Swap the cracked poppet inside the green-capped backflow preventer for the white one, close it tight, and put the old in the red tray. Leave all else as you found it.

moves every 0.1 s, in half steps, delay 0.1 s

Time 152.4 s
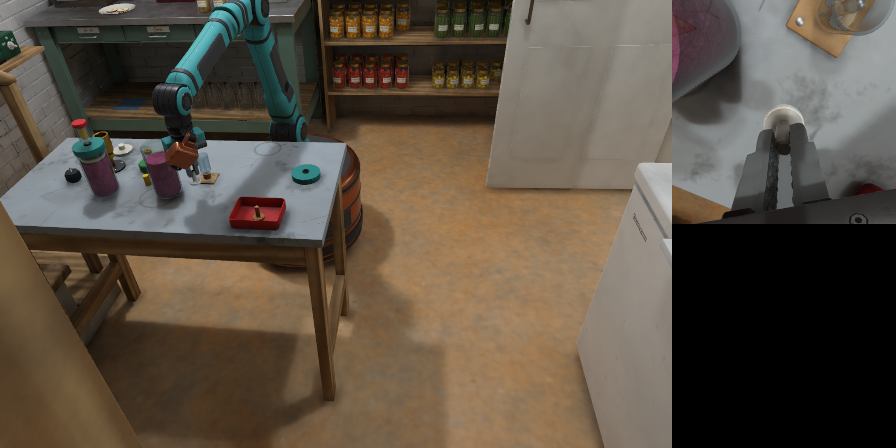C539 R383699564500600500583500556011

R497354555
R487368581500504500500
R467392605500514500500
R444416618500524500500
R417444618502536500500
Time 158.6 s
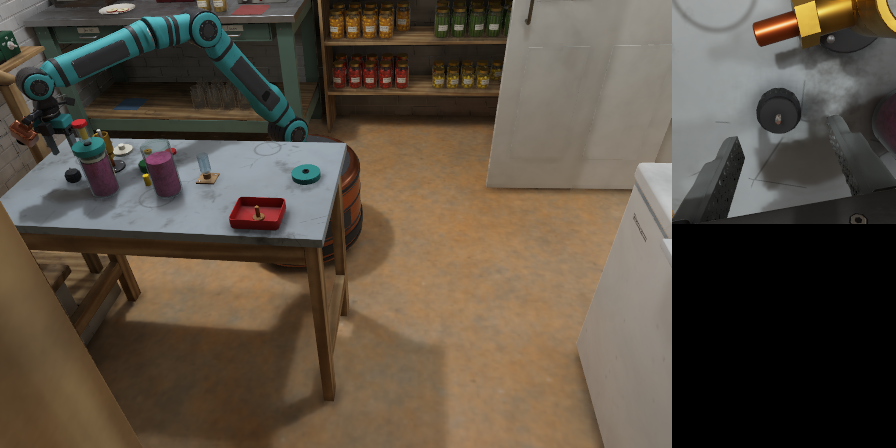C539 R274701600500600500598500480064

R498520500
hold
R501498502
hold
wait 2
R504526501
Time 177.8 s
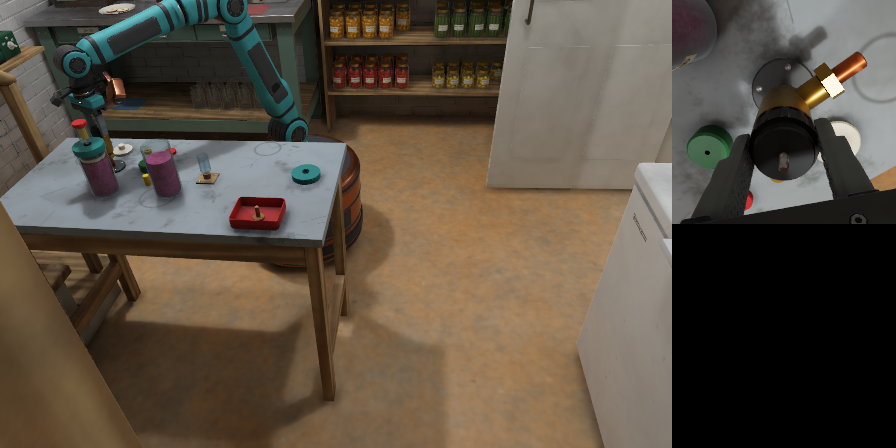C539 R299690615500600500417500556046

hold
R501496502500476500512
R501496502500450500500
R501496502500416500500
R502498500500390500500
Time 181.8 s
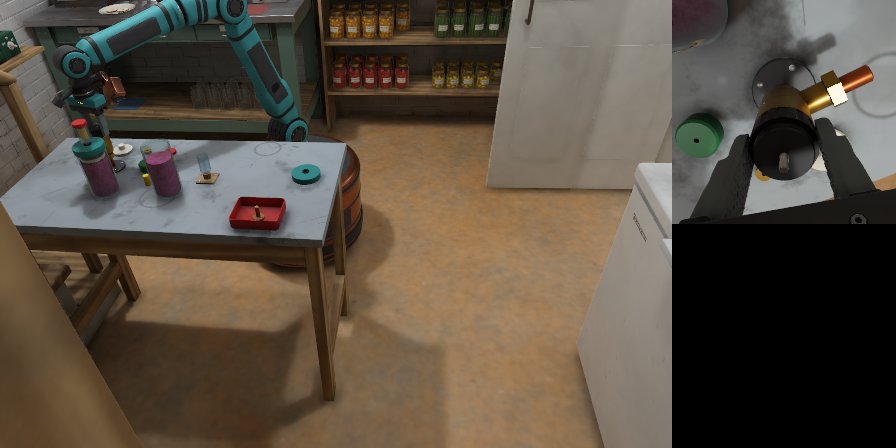C539 R299690615500600500411500545047

R501498502500442500500
R501498502500404500500
R503496503500382500500
R504496501500372500500
R502496500500370502500
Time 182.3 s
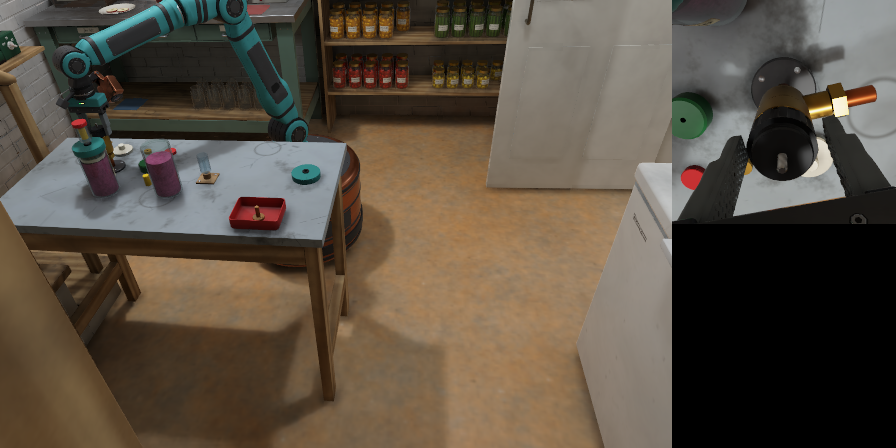C539 R299690615500600500400500507058

R502496500500370502500
R501496502500370502500
R503496503500370500500
R501498502500370500500
R502498500500370500500
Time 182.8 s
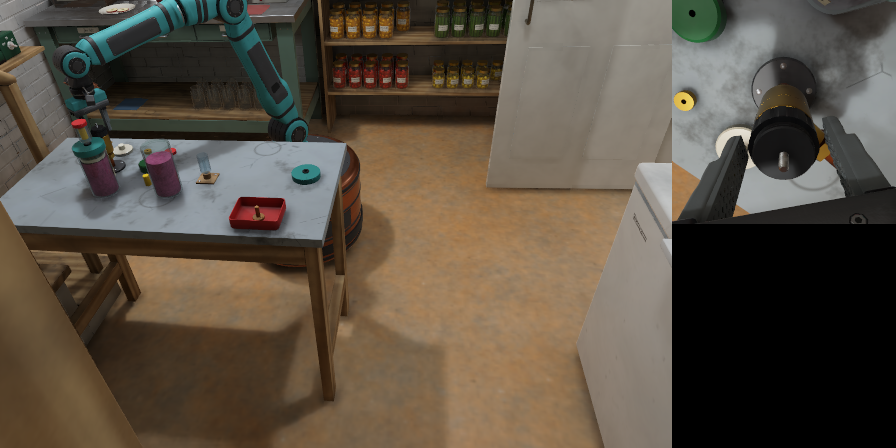C539 R299690615500600500441500420058

R502496500500370500500
R504496501498370500500
R501496502498370500500
R501496502498370500500
R501496502500370502500
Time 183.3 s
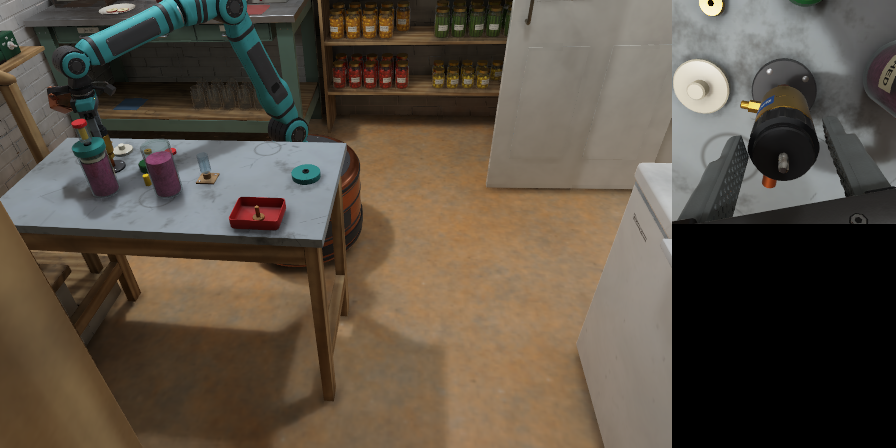C539 R299690615501600500536500407058

R501498502500370502500
R503498503498384500500
R501498502498404500482
R502496500500450500500
R502496500500504500500
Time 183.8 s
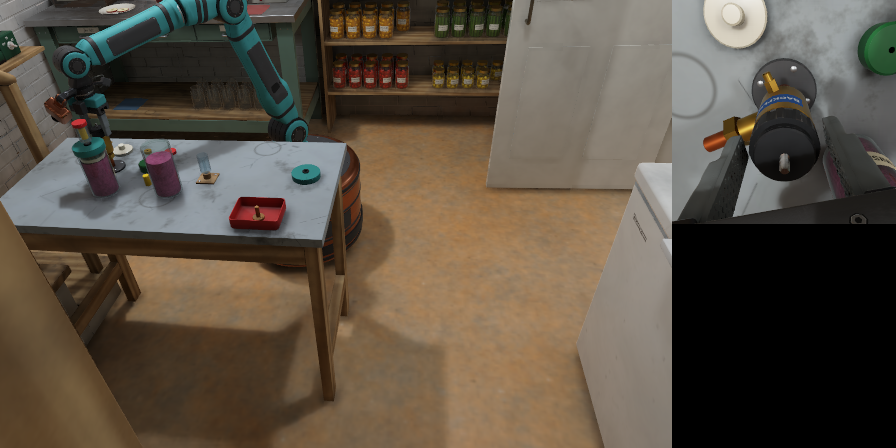C539 R299690615500600500596500473052

R501496502500556500500
R501496502500594500500
R501496502500612500500
R501496502500620500500
R501496502500622500500
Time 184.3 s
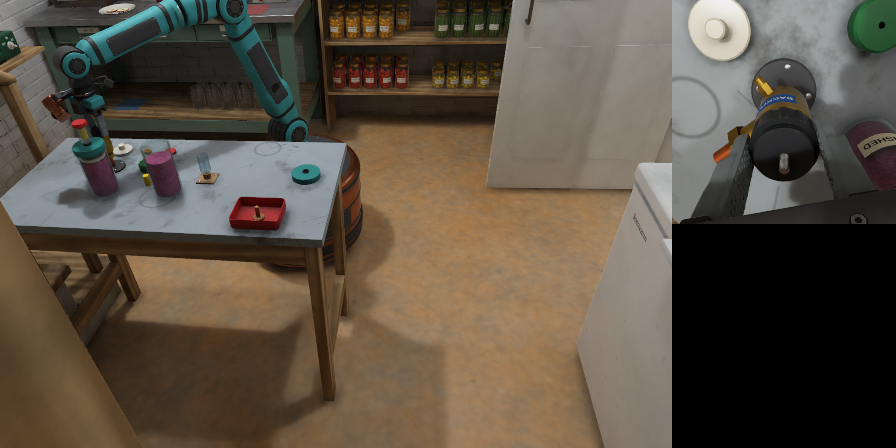C539 R299690615500600500579500439046

R501496502500622500500
R501496502500620500500
R501496502500620500500
R501496502500620500500
R501496502502622500500
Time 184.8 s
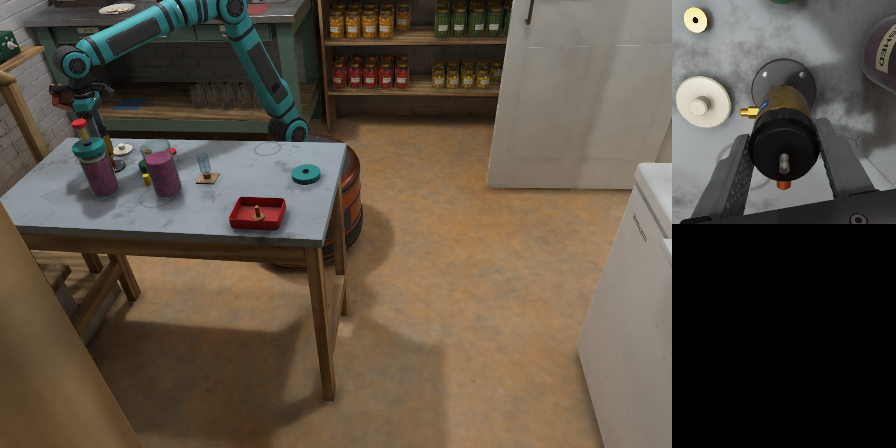C539 R299690615500600500498500400046

R501496502502622500500
R501496502500622500500
R501496502500616500500
R501496502502612500500
R501496502502602500500
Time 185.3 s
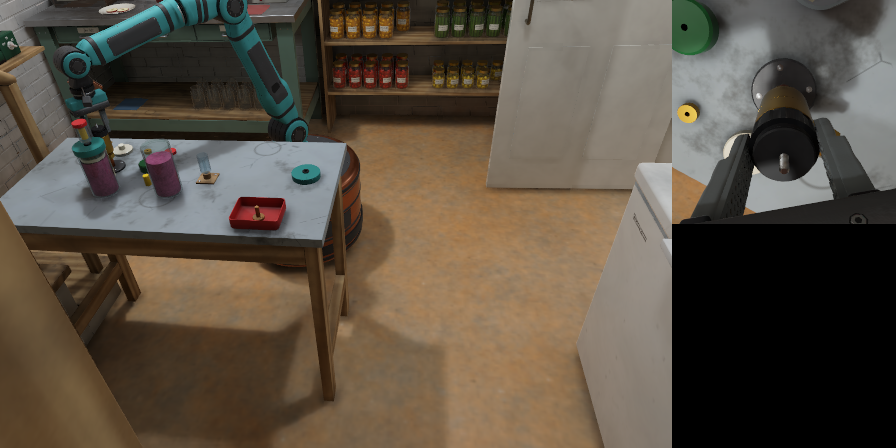C539 R299690615500600499419500441046

R502496500500594500500
R501496502500584500500
R501496502500578500500
R501496502500572500500
R502496500500566500500
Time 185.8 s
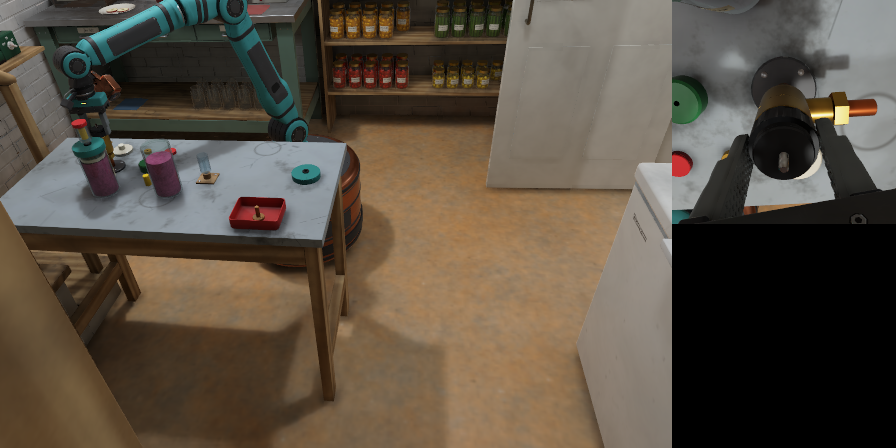C539 R299690615500600500400500505048

R501498502500550500500
hold
R501498502500512500504
hold
R502498500500502500504
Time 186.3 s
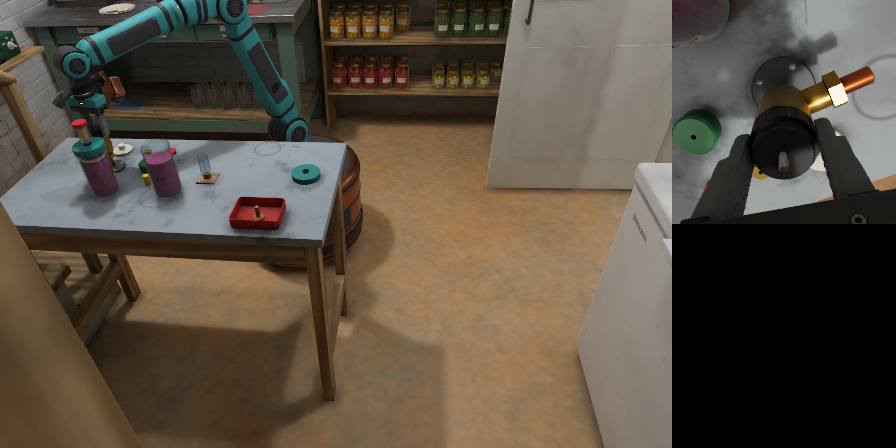C539 R299690615500600500407500537046

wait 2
R502498500498478500512
R502498500498454500500
R501496502500428500500
R501496502500416502500
R501496502500416502500
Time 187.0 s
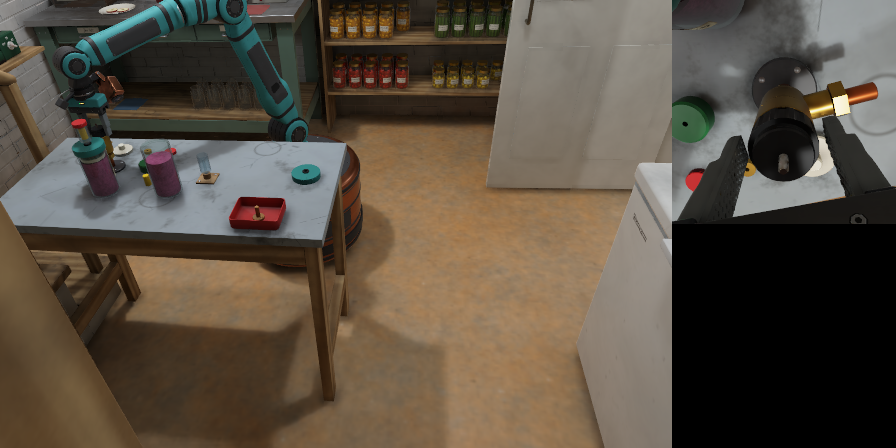C539 R299690615500600500401500514058

R502496500500430500482
R501496502500476500500
R502496500500524500500
R501498502500558500500
R502498500500566500500
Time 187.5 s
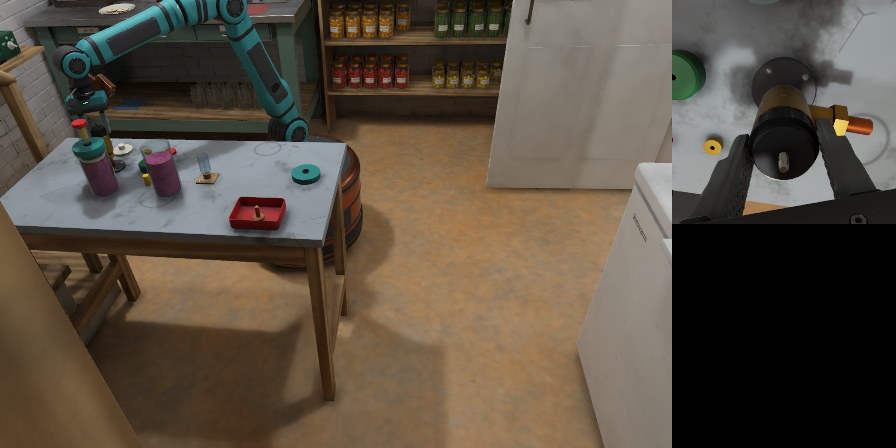C539 R299690615500600500402500479047

R501498502500550500500
hold
hold
hold
hold
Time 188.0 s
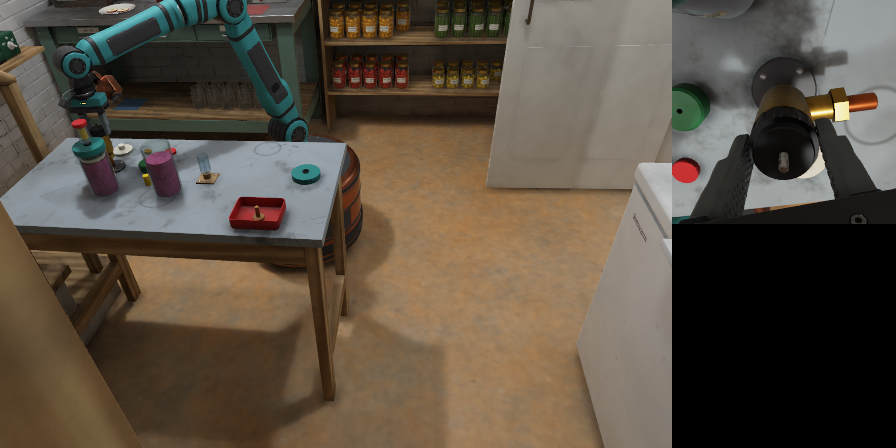C539 R299690615500600500400500508047

R502496500500504500517
hold
hold
hold
R501484502
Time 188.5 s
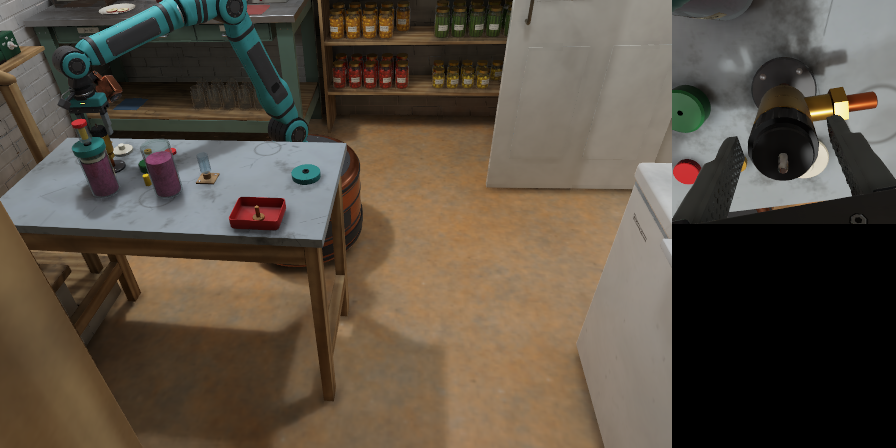C539 R299690615500600500400500509064

R501460502
R504438501
R507424496500496502500
R525430479500486500512
R554448455500470500500
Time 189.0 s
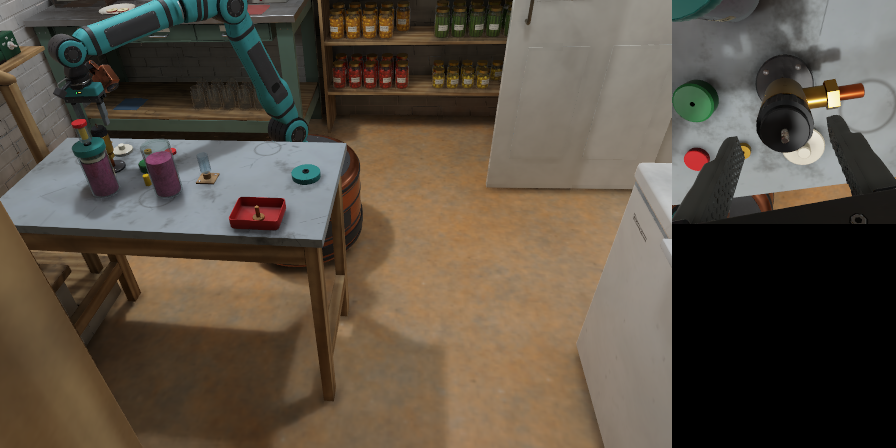C539 R299680614500600500400500508065

R587484444500456500500
R615524455500446500500
R623566482498440500500
R613600508498438500500
R589622523498438500500
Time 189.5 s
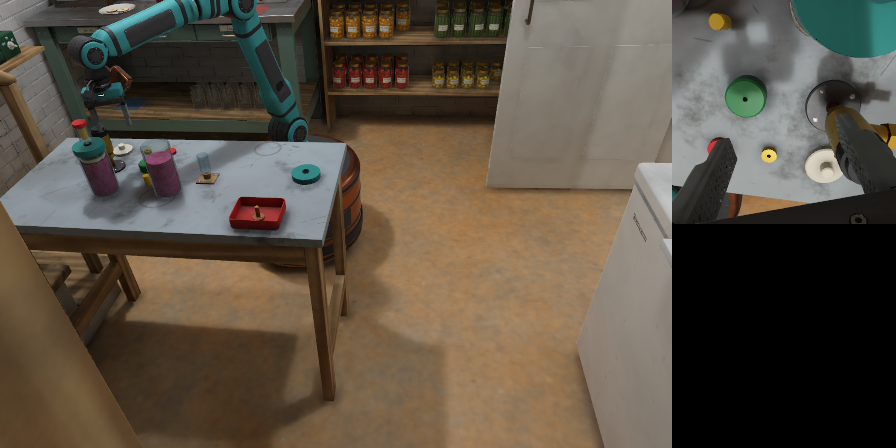C539 R320683606500600500404500472076

R563630527500442500500
R538614521500452500500
R520586513500466500500
R509552506500480500500
hold
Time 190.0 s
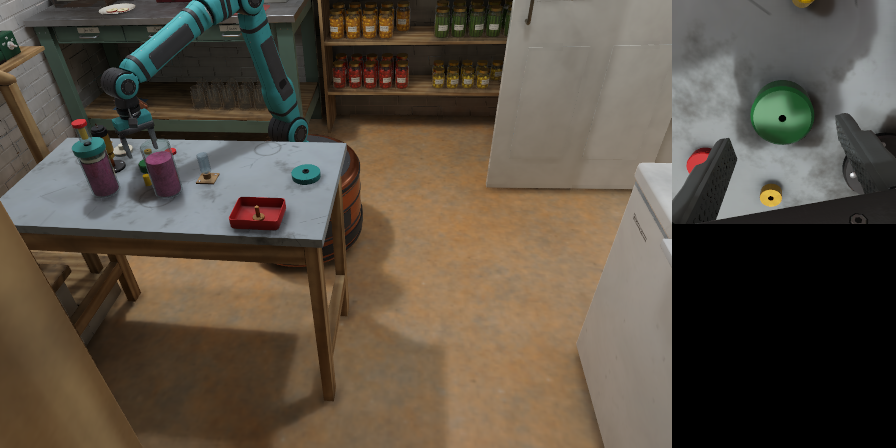C539 R331708610500600500421500438076

hold
hold
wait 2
R501522502
R501546502
R502560500
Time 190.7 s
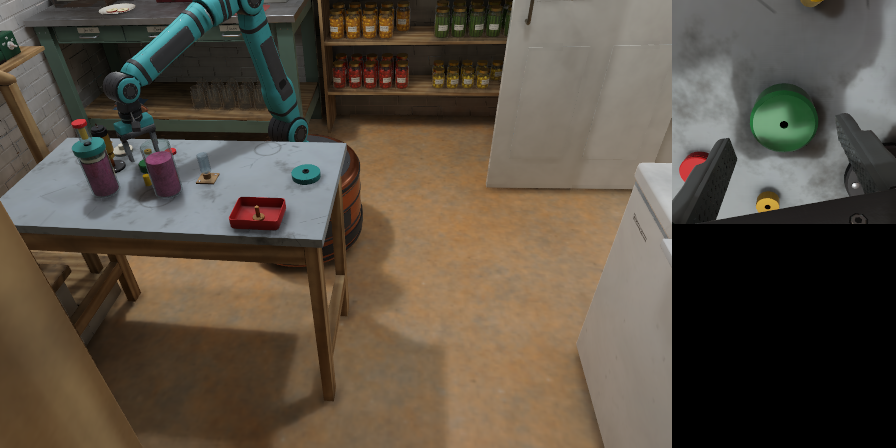C539 R331711610500600500423500437076

R502554500
R501532502
R501514502500500500477
hold
hold
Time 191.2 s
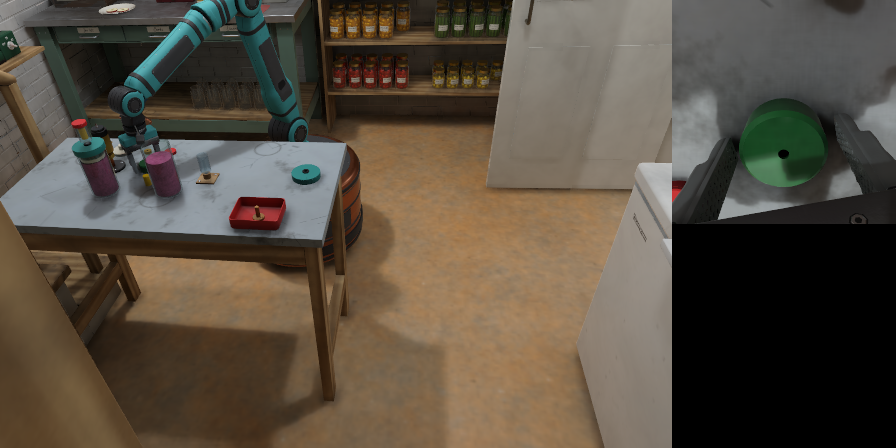C539 R331721610500600500423500437064

hold
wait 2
R501472502
R501444502
R495402503500492500500
R489372504500480500500
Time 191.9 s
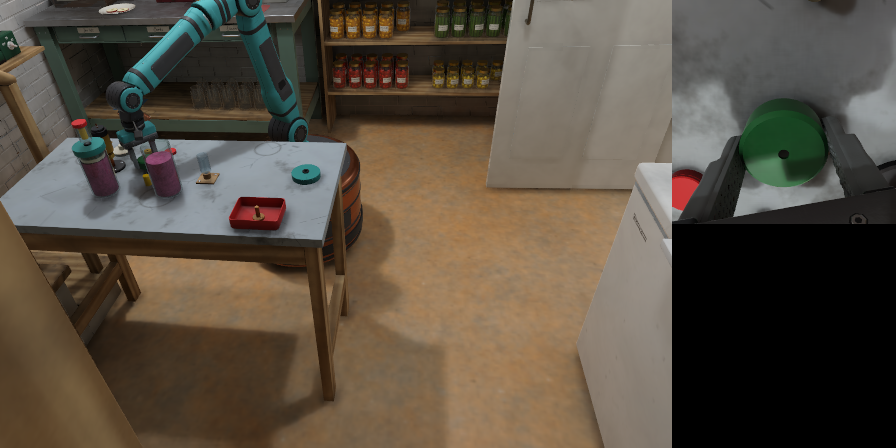C539 R331716610500600500423500436057

R472352506500454500500
R457348508500430500500
R431358513500412500500
R412372514500410500500
R389404519500422500500
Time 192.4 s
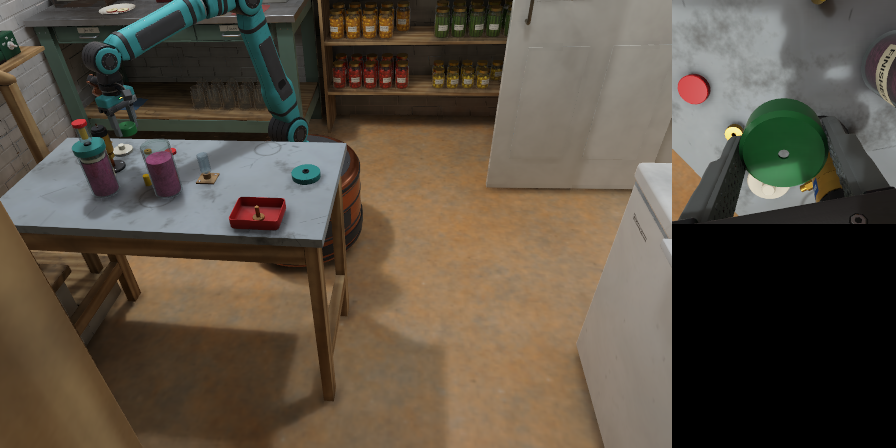C539 R322685612500600500458500409057

R380440521500442500500
R395490519500466500500
R427528514
R463548508
R486552505
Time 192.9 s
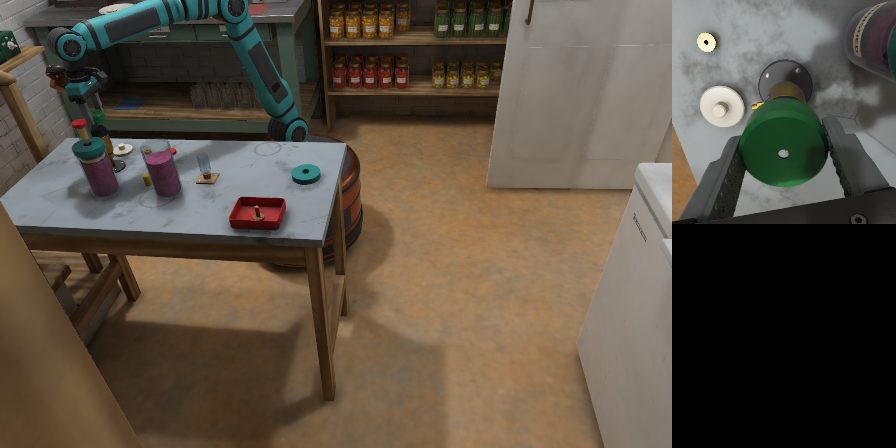C539 R300678615501600500490501400057

R497534503
R501516502
hold
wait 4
R502500500
R502506500
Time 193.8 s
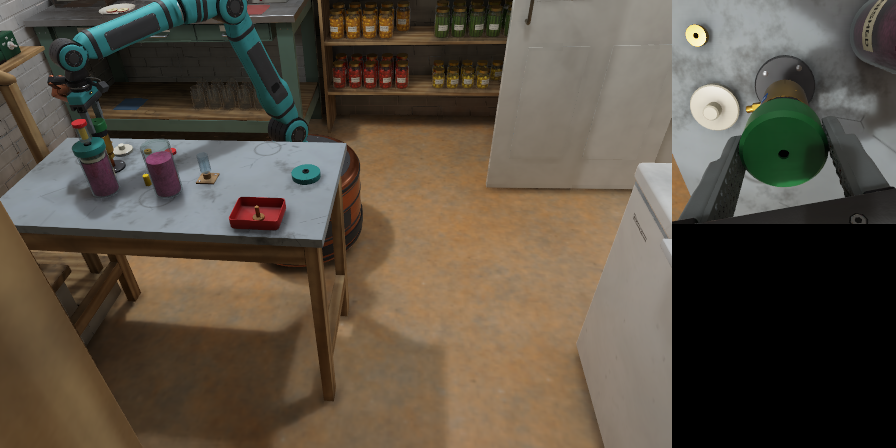C539 R299685615500600500490501400057

R502510500
R501510502
R501510502
R501510502
R503510503
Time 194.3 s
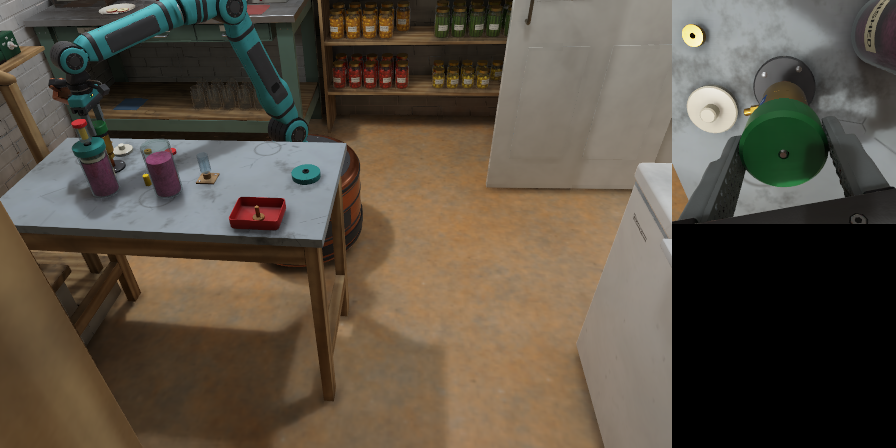C539 R299687615500600500490500400057

R503510503
hold
hold
R502498500
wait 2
R502498500500500500519
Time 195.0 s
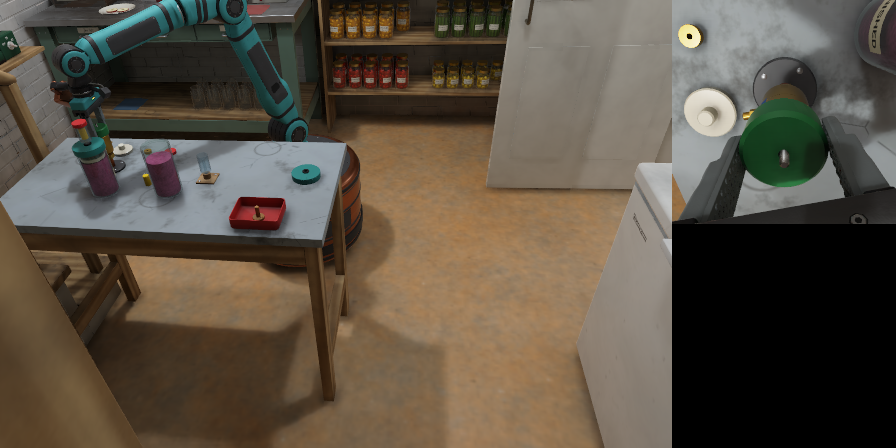C539 R299689615500600500490500400057

hold
hold
hold
R501484502
R501464502
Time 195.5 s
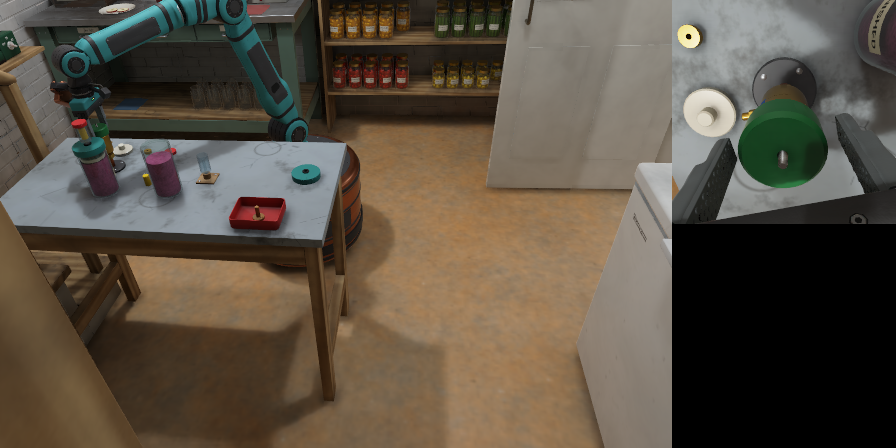C539 R299689615500600501490501400076

R503444503
R508434502
R528444502
R559468503500498500500
R587504516
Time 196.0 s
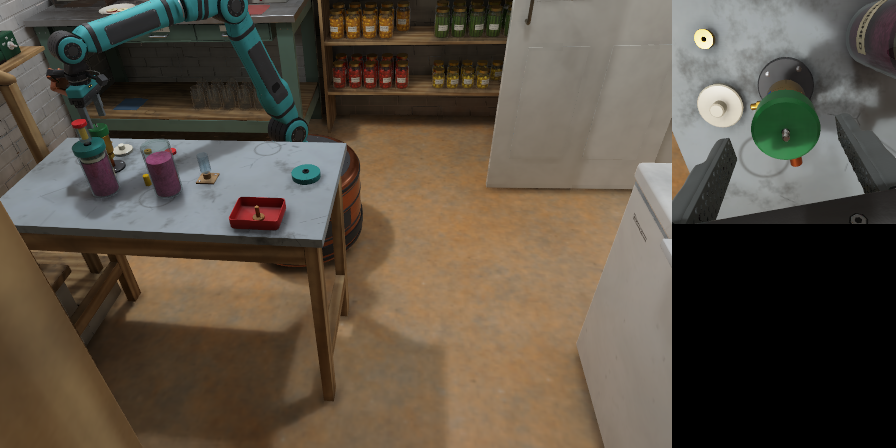C539 R301679615500600500490500400076

R602542536498496500500
R597574560498496500468
R580594578500496500500
R557604581500496500500
R536608576500496500500
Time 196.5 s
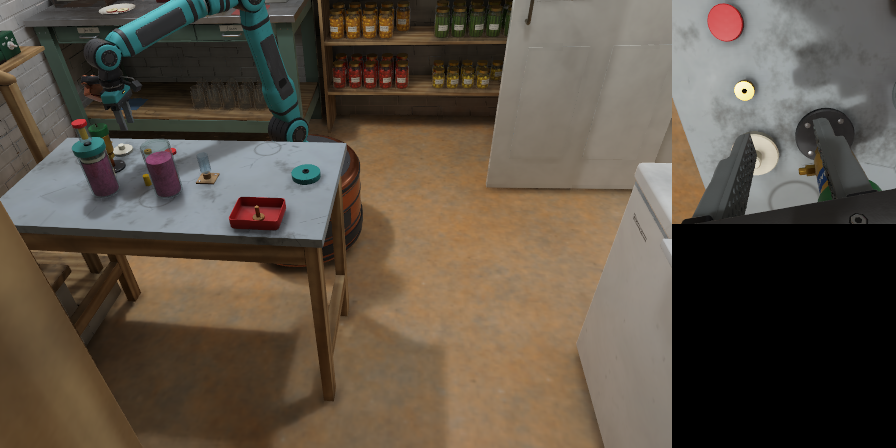C539 R321692626500600500493500400044

R520598556
R510576535
R504548517
hold
hold
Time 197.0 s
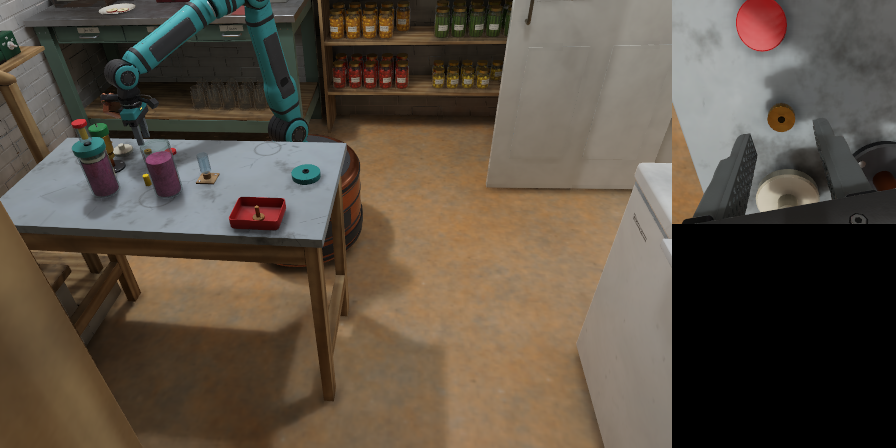C539 R324710635501600500495500400044

hold
hold
R501522504
R501546504
R501560504
R500554502
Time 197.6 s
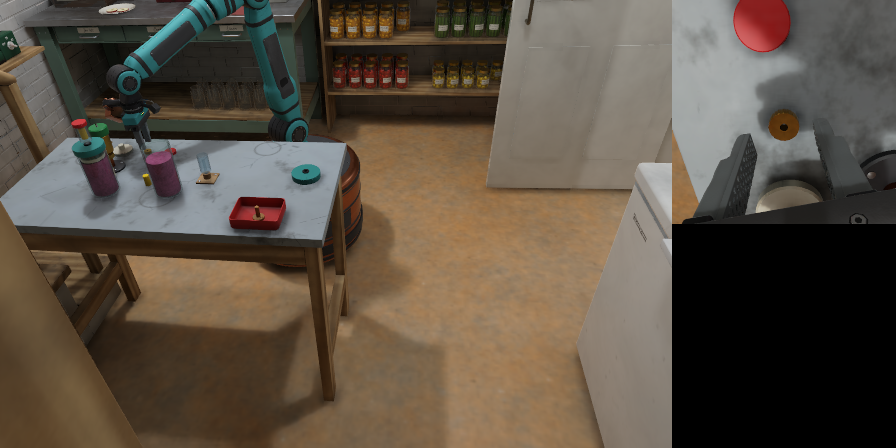C539 R324715636500600500494500400044

R501534502
R501514502500498502460
R501502502500498502460
R502498500500500500460
R502498500500500500475
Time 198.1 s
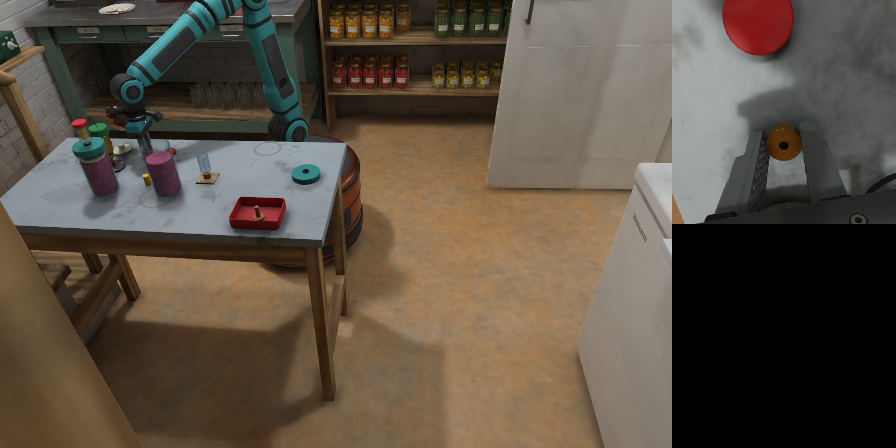C539 R324721636500600500495500400025

hold
hold
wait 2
R501474502
R500446500
R495404497
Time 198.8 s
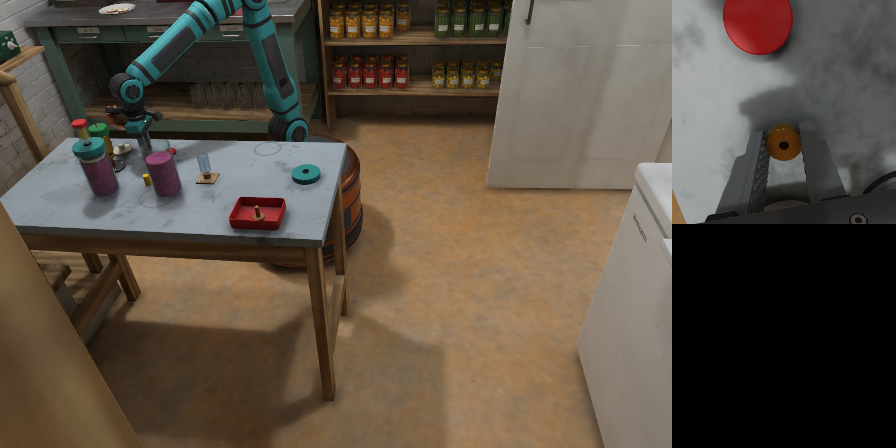C539 R324720636500600500495500400024

R488376489500496500500
R476360480500472500500
R466358471500442500500
R455370463500408500500
R446384457500386500500
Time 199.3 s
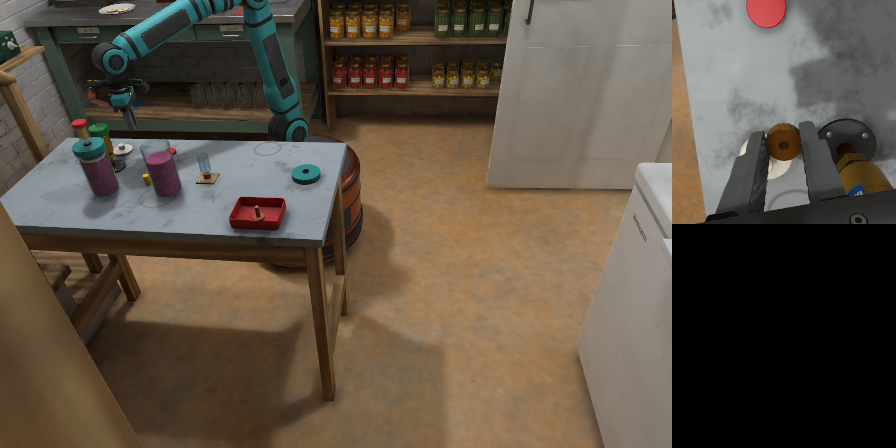C539 R319692632500600500517500401024

R438402449500372500500
R431416443500370500500
R430446440500378500500
R433476445498392500500
R450510460498418500500
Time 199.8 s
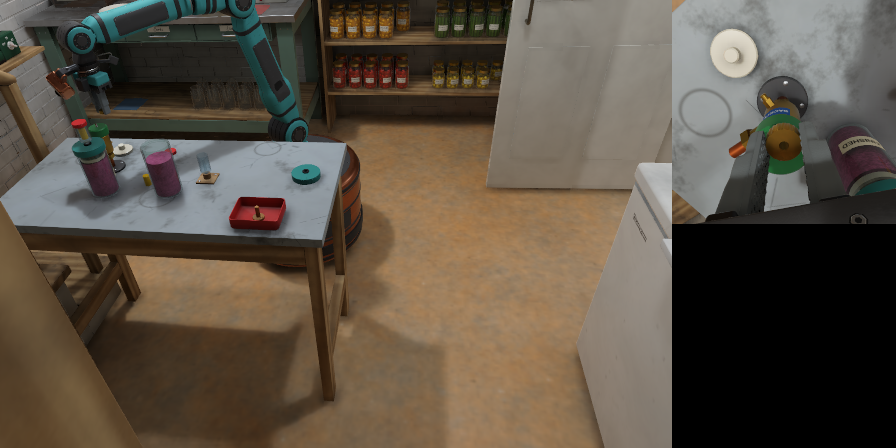C539 R304674619500600501589500455024

R471532477500444500500
R490530491500470500500
hold
hold
hold
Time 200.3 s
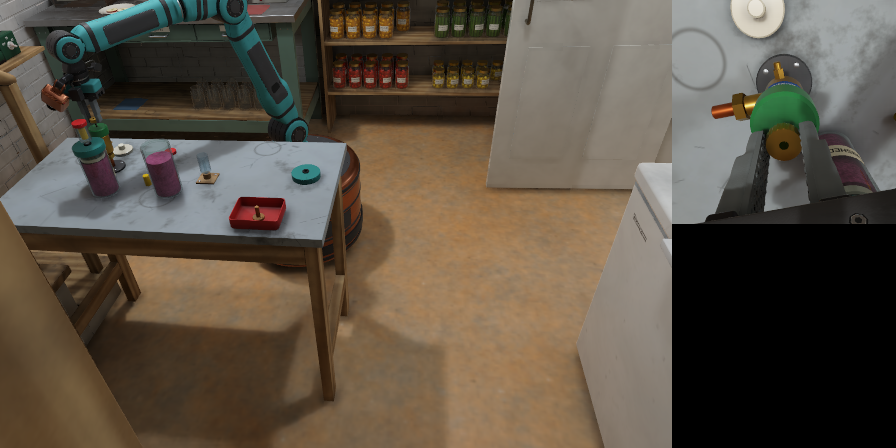C539 R299679615500600500599500487024

hold
R504500501
R504504501
R504508501
R501510502
R501510502
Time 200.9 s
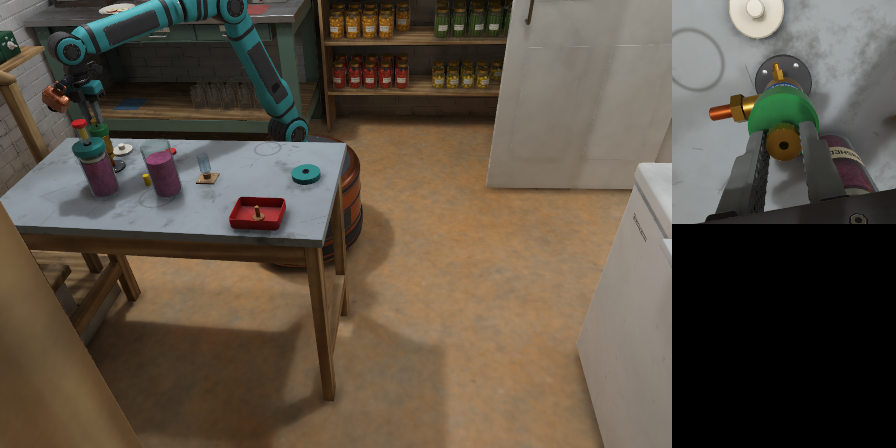C539 R299680615500600500599500487024

R501508502
hold
R502500500
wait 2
R502500500500522500504
R502500500500550500500
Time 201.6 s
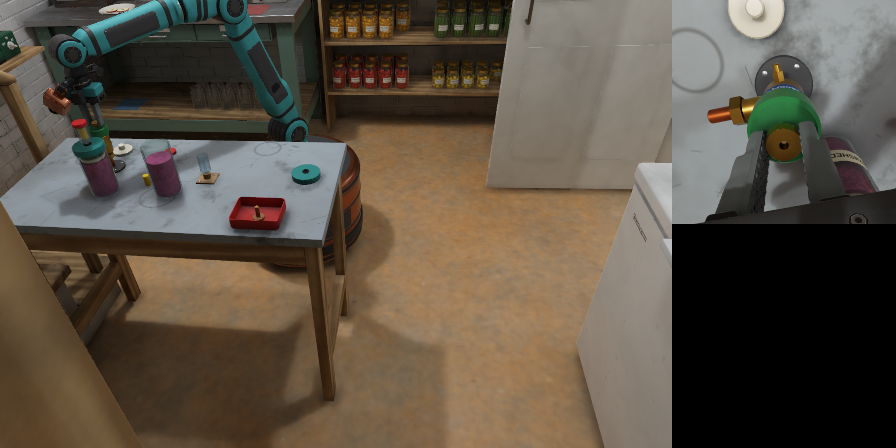C539 R299682615500600500599500487024

R502500500500584500500
R502500500500610500500
R502500500500624500500
R502500500500630500500
R502500500500630500500
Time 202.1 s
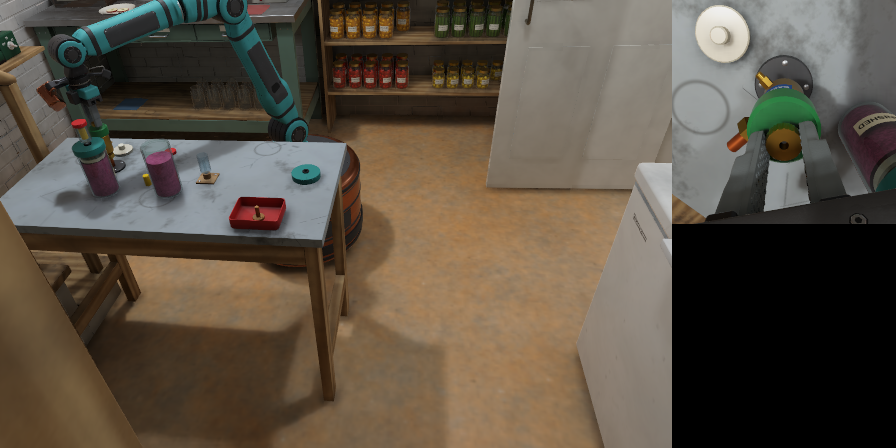C539 R299682615500600500572500431025

R502500500500632500500
R501500502500632500500
R501500502500632500500
R501500502500632500500
R501500502500632500500
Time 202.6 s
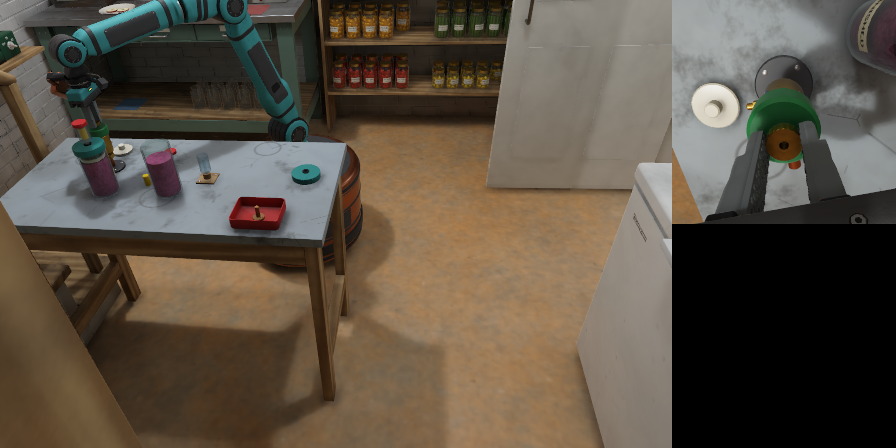C539 R299682615500600500481500402025

R501500502500630500500
R501500502502630500500
R501500502500632500500
R501500502500632500500
R501500502500632500500
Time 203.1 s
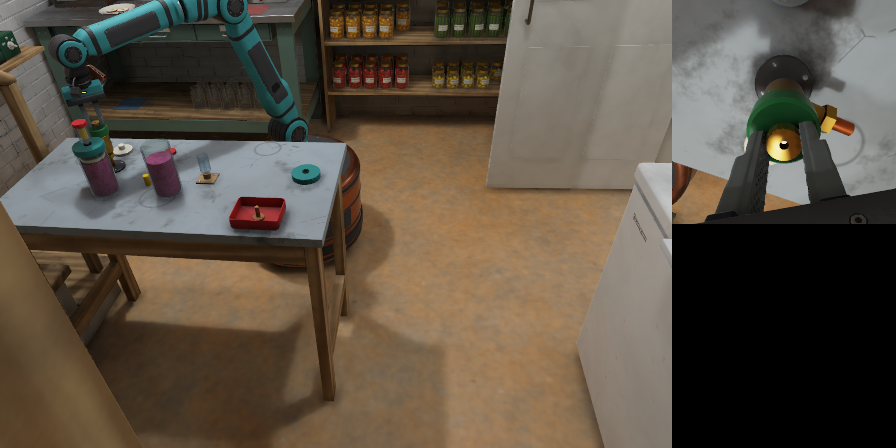C539 R299682615500600500407500463025

R501500502500628500500
R501500502500610500500
R501500502500582500500
R501500502500528500500
R501500502500476500511
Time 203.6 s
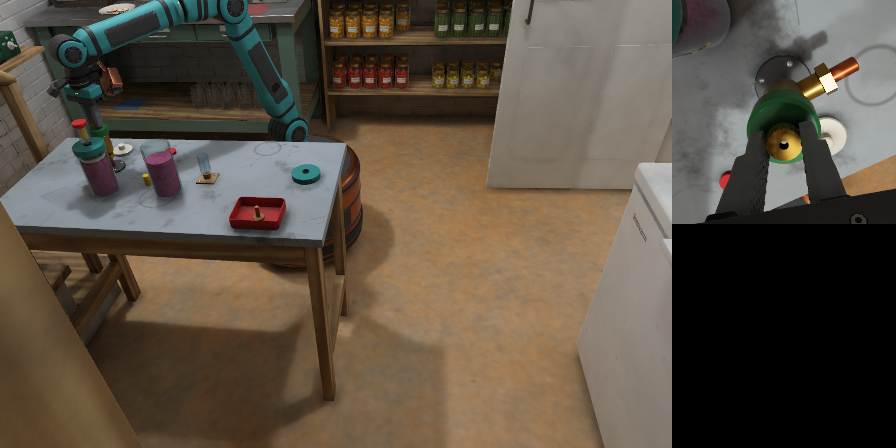C539 R299682615500600500413500548025

R501500502500426500500
R502498500500394500500
R504496501500376500500
R504496501500370500500
R503496503500370500500
